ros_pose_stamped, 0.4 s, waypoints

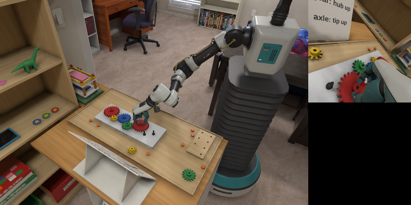R 418 -587 58, 4 0 -100, 27 -96 1, 12, tips 16 27 124, 16 63 126, 6 45 63, -10 43 56, -22 42 51. Base. Camera 1167 -302 886, -73 -20 -65, -27 96 1
pose: {position: {x: 0.4176, y: -0.5868, z: 0.0579}, orientation: {x: 0.991, y: 0.136, z: 0.019, w: 0.004}}
gripper: {position: 0.0120}
thumb: {thumb_x: 0.0156, thumb_y: 0.0267, thumb_z: 0.1242}
index: {index_x: 0.0156, index_y: 0.0626, index_z: 0.1259}
middle: {middle_x: 0.0065, middle_y: 0.0449, middle_z: 0.0631}
ring: {ring_x: -0.0103, ring_y: 0.0427, ring_z: 0.0555}
little: {little_x: -0.0219, little_y: 0.0415, little_z: 0.0509}
base: {forward: 0.0000, left: 0.0000, turn_left: 0.000}

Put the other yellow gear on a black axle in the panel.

pose: {position: {x: 0.4497, y: -0.5837, z: 0.0866}, orientation: {x: 0.986, y: 0.163, z: 0.016, w: 0.005}}
gripper: {position: 0.0209}
thumb: {thumb_x: 0.0156, thumb_y: 0.0211, thumb_z: 0.1242}
index: {index_x: 0.0155, index_y: 0.0719, index_z: 0.1249}
middle: {middle_x: 0.0065, middle_y: 0.0435, middle_z: 0.0726}
ring: {ring_x: -0.0103, ring_y: 0.0404, ring_z: 0.0632}
little: {little_x: -0.0209, little_y: 0.0393, little_z: 0.0575}
base: {forward: 0.0000, left: 0.0002, turn_left: 0.000}
